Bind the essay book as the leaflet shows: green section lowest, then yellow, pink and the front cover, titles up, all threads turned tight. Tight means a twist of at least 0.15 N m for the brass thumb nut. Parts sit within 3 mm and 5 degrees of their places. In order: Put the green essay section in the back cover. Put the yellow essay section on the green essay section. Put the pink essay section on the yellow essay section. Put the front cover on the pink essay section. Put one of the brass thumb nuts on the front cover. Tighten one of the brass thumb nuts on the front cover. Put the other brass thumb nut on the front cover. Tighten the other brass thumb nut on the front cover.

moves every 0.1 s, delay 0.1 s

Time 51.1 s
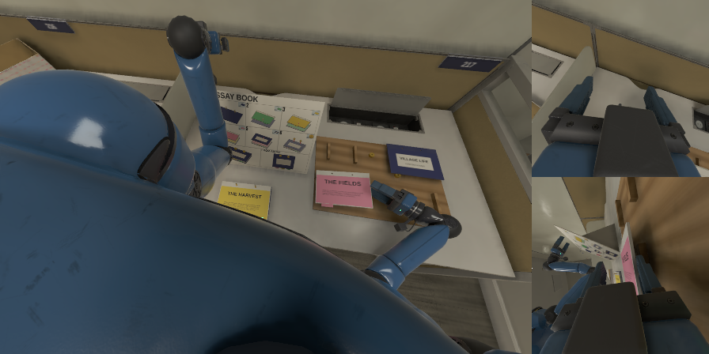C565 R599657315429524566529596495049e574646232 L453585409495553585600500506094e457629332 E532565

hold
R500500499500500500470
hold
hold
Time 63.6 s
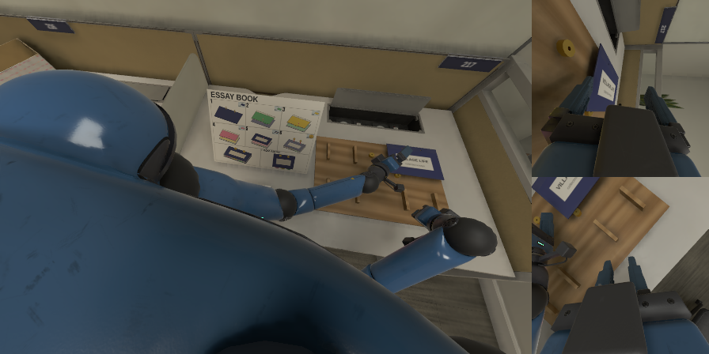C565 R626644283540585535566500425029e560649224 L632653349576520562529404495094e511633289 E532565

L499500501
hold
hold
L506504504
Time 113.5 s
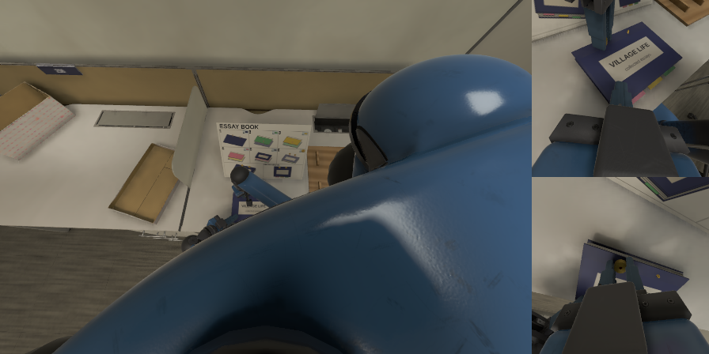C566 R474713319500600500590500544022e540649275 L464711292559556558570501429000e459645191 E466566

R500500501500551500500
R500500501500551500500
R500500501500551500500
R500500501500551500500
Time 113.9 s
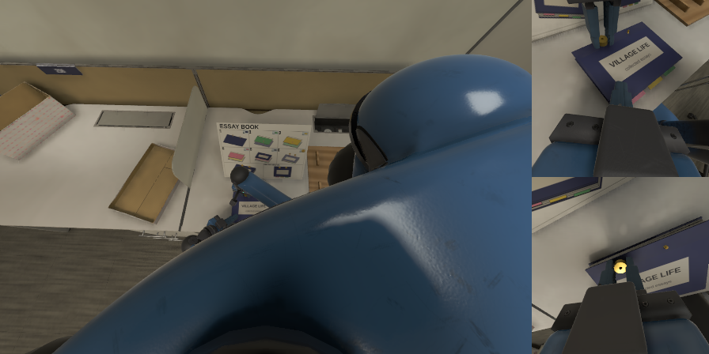C566 R474713319500600500595500468022e540649275 L464711292559556558570501429000e459645191 E466566

R500500501500551500500
R500500501500551500500
R500500501500551500500
R500500501500551500500
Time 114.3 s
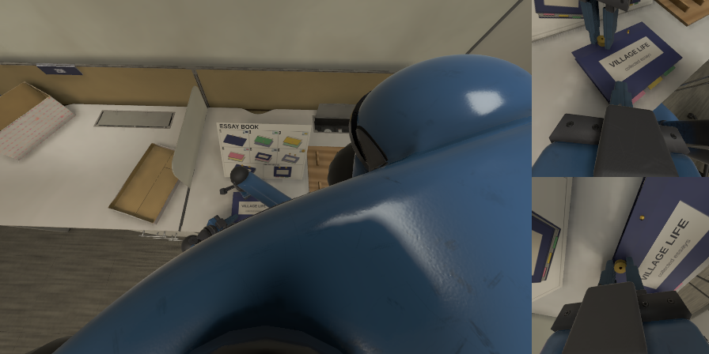C566 R474713319500600500545500411022e540649275 L464711292559556558570501429000e459645191 E466566

R500500501500551500500
R500500501500547500510
R500500500500529500508
R500500500500510500500
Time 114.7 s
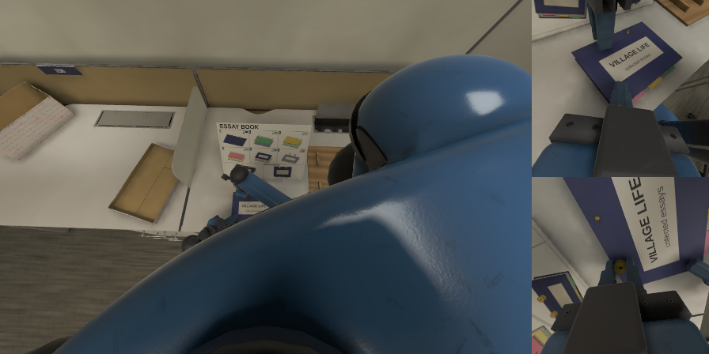C566 R474713319500600500471500404022e540649275 L464711292559556558570501429000e459645191 E466566

hold
hold
hold
hold
hold
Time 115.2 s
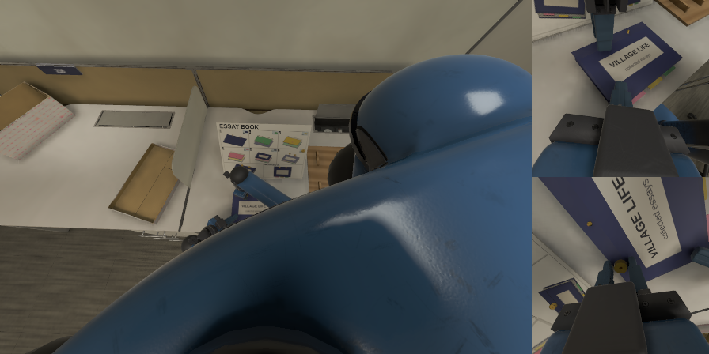C566 R474713319500600500463500407030e540649275 L464711292559556558570501429000e459645191 E466566

R500500501500477500500
R500500501500454501500
R500500500500447501500
R500500500500447500500
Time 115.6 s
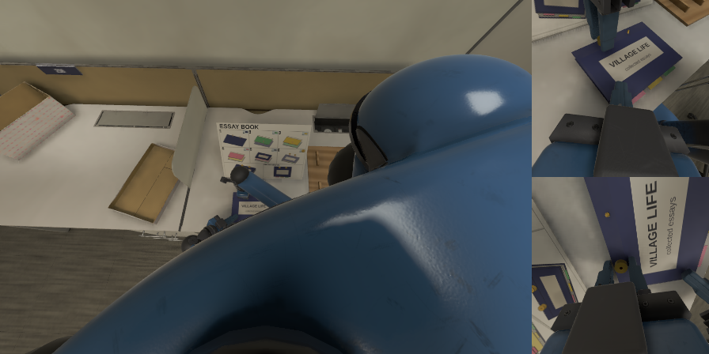C566 R474713319500600500507500400030e540649275 L464711292559556558570501429000e459645191 E466566

R499500500500446499500
R499500500500446499500
R500500500500446500500
R500500500500447500500
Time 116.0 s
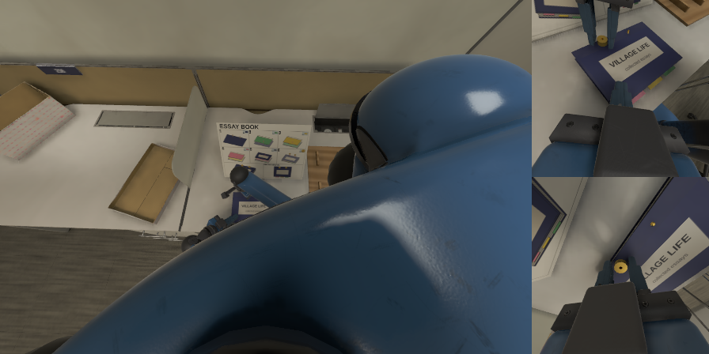C566 R474713319500600500578500437030e540649275 L464711292559556558570501429000e459645191 E466566

R500500500500446500500
R500500501499446500500
R500500501499446500500
R499500500500446500500
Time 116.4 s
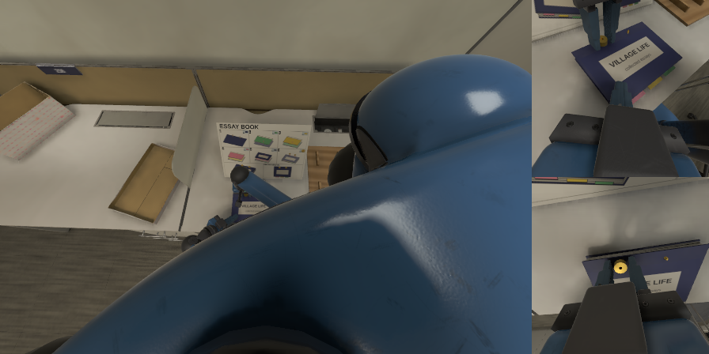C566 R474713319500600500600500504030e540649275 L464711292559556558570501429000e459645191 E466566

R500500500501447500500
R500500500500447500500
R500500500500446500500
R500500500500446500500
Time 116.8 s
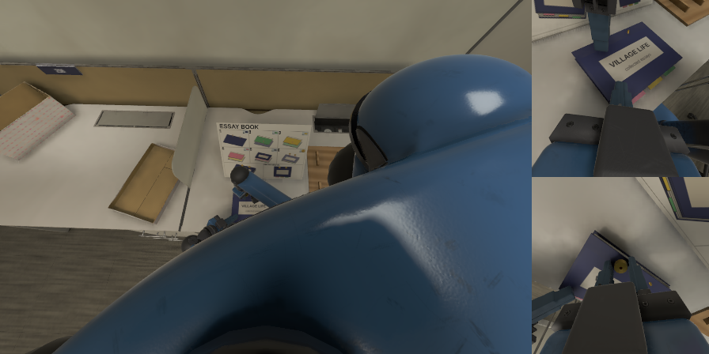C566 R474713319500600500557500582030e540649275 L464711292559556558570501429000e459645191 E466566

R500500500500446499500
R499500501500446500500
R499500501500446500500
R500500500500446500500
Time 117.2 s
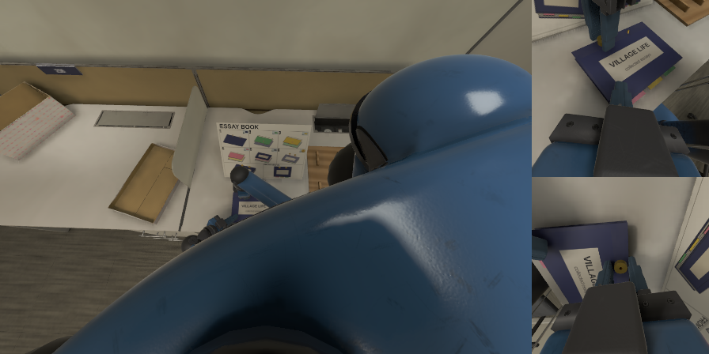C566 R474713319500600500478500597030e540649275 L464711292559556558570501429000e459645191 E466566

R500500500500446500500
R500500500500446500500
R500500500500447500500
R500500500500446500500
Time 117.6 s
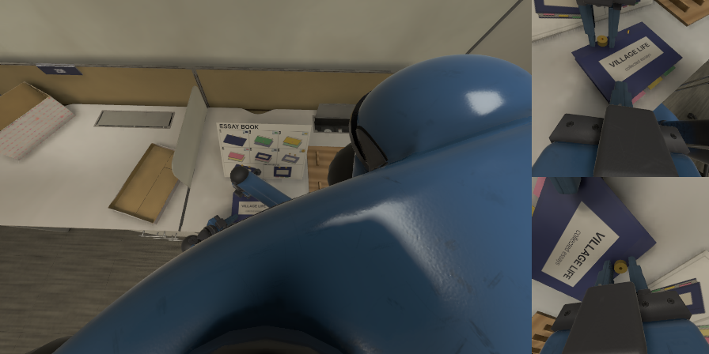C566 R474713319500600500413500550030e540649275 L464711292559556558570501429000e459645191 E466566

R499500501500446500500
R499500501500446500500
R500500500500446500500
R500500500500450500470
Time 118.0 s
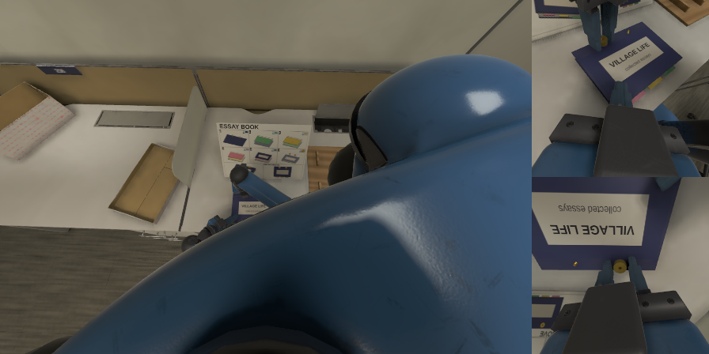C566 R474713319500600500405500470030e540649275 L464711292559556558570501429000e459645191 E466566

R500500500500469500500
hold
hold
R499500500500500501500
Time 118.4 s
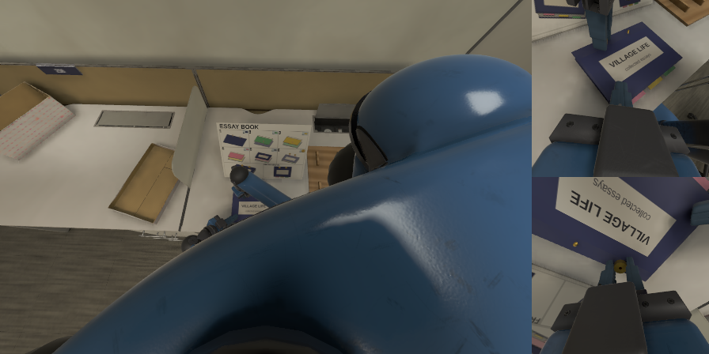C566 R474713319500600500423500437021e540649275 L464711292559556558570501429000e459645191 E466566

hold
hold
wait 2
R499500500500523500500
R499500500500546500500
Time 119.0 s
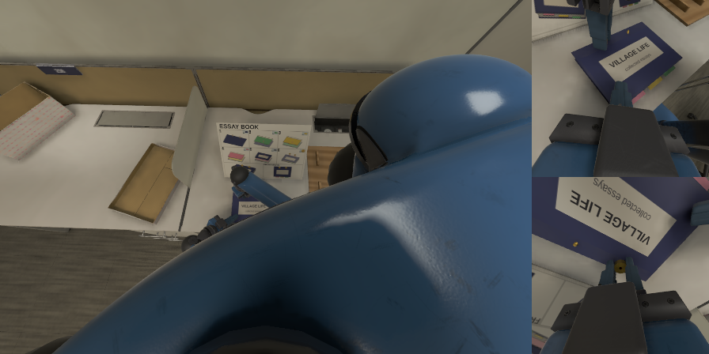C566 R474713319500600500423500436021e540649275 L464711292559556558570501429000e459645191 E466566

R499500500500553500500
R499500500500554500500
R500500500500554500500
R500500500500554500500
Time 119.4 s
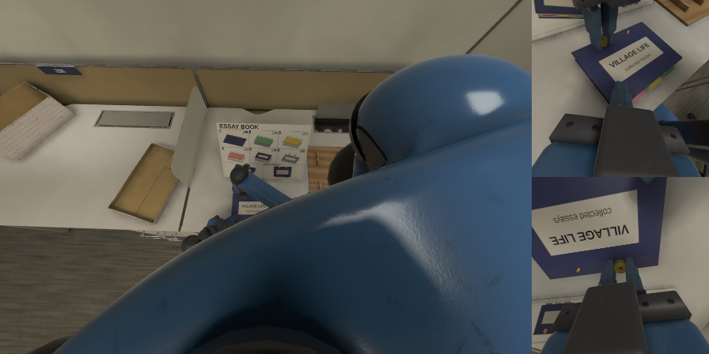C567 R474713319500600500400500506021e540649275 L464711292559556558570501429000e459645191 E466566

R500500500500554500500
R499500500500554501500
R499500500500554501500
R500500500500554500500
